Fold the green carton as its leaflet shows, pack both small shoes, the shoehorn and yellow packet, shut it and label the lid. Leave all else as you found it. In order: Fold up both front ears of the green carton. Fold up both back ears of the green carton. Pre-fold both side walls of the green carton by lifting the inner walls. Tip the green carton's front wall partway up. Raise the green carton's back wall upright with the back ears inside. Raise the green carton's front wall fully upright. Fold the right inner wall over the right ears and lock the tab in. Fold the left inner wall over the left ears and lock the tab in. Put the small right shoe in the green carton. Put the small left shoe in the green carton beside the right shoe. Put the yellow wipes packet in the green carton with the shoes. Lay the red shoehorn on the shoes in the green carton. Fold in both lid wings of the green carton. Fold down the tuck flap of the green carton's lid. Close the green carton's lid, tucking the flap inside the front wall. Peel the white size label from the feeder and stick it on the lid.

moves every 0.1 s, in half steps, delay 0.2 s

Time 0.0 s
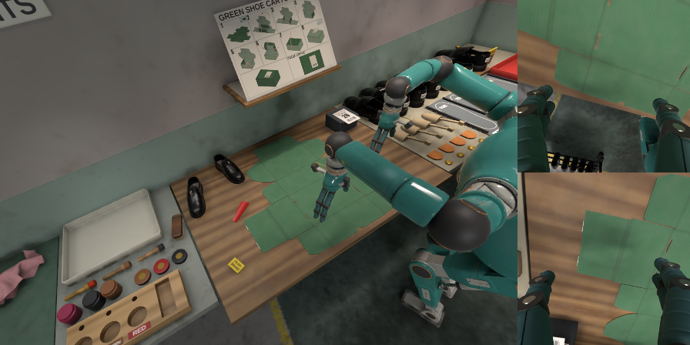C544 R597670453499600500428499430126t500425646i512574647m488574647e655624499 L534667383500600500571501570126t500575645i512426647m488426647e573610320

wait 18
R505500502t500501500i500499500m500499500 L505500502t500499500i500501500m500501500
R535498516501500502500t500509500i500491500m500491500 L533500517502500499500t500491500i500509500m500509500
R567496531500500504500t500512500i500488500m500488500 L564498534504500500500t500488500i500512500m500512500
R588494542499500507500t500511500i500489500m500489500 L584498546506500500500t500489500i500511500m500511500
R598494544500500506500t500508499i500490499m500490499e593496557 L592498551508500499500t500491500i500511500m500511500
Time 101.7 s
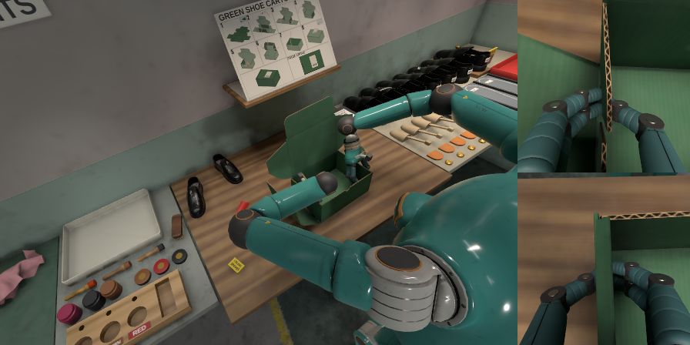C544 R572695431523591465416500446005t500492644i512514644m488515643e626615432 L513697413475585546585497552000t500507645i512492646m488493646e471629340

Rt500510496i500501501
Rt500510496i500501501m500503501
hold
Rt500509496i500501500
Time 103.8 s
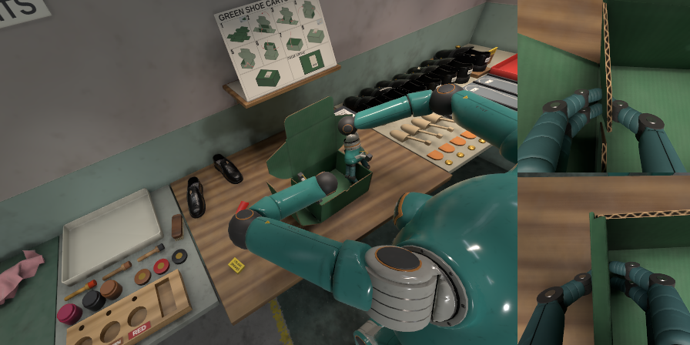C544 R572696430521591465416498446012t500487644i512516644m488516643e627616432 L513697413475585546585497552000t500507645i512492646m488493646e471629340

Rt500487501i500507502m500508503
Rt500494501i500503502m500506502
Rt500499500i500500501m500504501
Ri500499501
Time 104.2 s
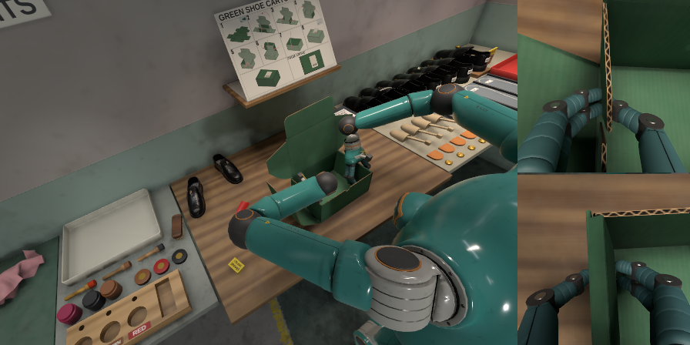C544 R571696430519592465415497447033t500475645i512524646m488525646e627616433 L513697413475585546585497552000t500507645i512492646m488493646e471629340

Rt500501500m500500501
R505530496m500497500
Rm500496500
R507530495
hold
R507530495
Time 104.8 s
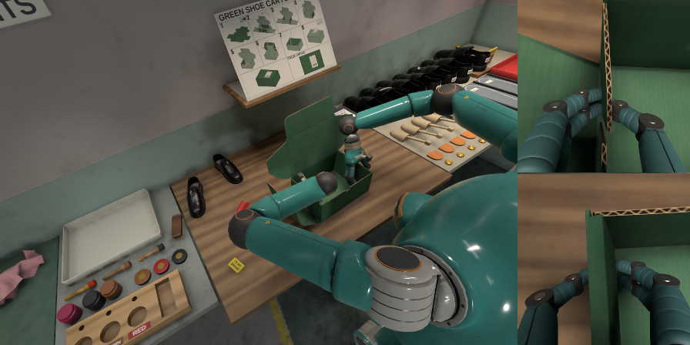C544 R571696430519592465415497447031t500476645i512523647m488525646e627616433 L513697413475585546585497552000t500507645i512492646m488493646e471629340

R507532495
Rm500499500
hold
R507532495489498489500
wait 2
Rt500504500i500495500m500495500
hold
Rt500504500i500495500
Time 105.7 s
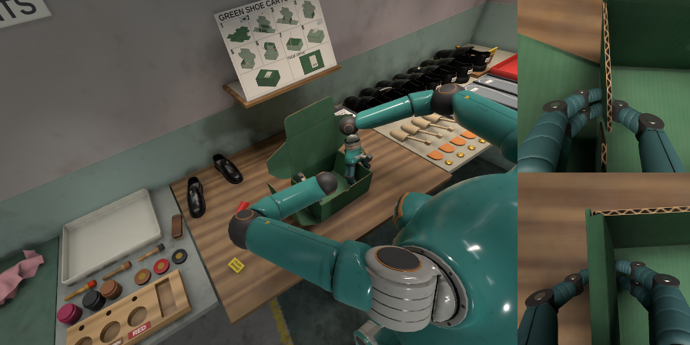C544 R571696430519592465415497447030t500476645i512523647m488524646e627616433 L513697413475585546585497552000t500507645i512492646m488493646e471629340

Rt500504500i500495500m500495500
Rt500504500i500495500m500495500
Rt500504500i500494500m500495500
Rt500504501i500499500m500494500
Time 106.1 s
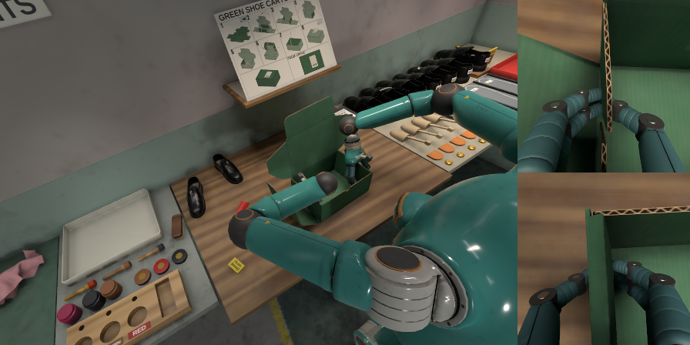C544 R571696430518592465415497447020t500481645i512518647m488519647e627616433 L513697413475585546585497552000t500507645i512492646m488493646e471629340

Rt500504501m500494500
Rt500505500m500497499
Rt500505498i500495498m500496498
Rt500514493i500487495m500489495
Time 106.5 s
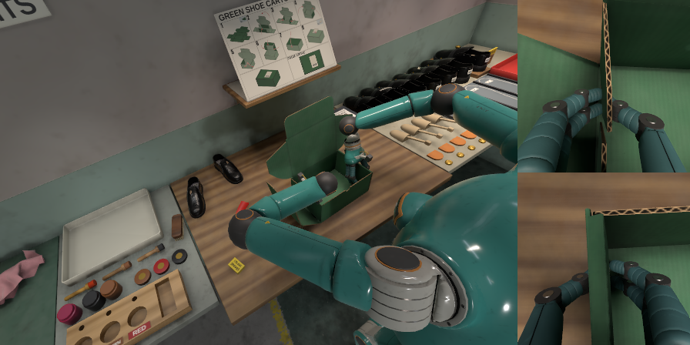C544 R571696430518592465415497447013t500485646i512516647m488514647e627616433 L513697413475585546585497552000t500507645i512492646m488493646e471629340

Rt500522488i500481492m500482492
Rt500524487i500481492m500480491
Ri500481492
Rm500482492
